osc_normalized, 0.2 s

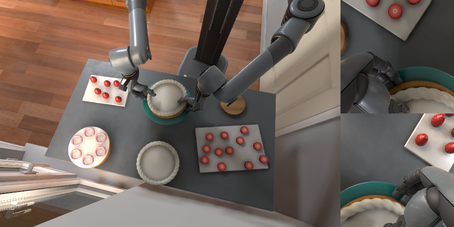R 704 -129 924, -11 73 -67, 9 -67 -74, 46, tips 17 16 123, 26 78 125, 6 78 125, -15 78 121. L 680 29 924, 11 -73 -68, 10 -67 74, 36, tips 17 -24 123, 26 -77 125, 6 -76 125, -15 -78 121. Base. Camera 964 88 1614, -30 -13 -95, -40 92 0

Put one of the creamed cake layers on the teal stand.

[0.000, 0.000, 0.000, 0.000, 0.000, 0.000, 0.05, 0.000, 0.000, 0.000, 0.000, 0.000, 0.000, 0.000, 0.000, 0.000, 0.000, 0.000, 0.000, 0.000, 0.025, -0.007, 0.000, 0.000, 0.000, 0.18, 0.000, 0.000, 0.000, 0.001, 0.006, 0.000, 0.000, 0.000, 0.000, -0.001, 0.006, 0.000, 0.000, 0.000, 0.000]
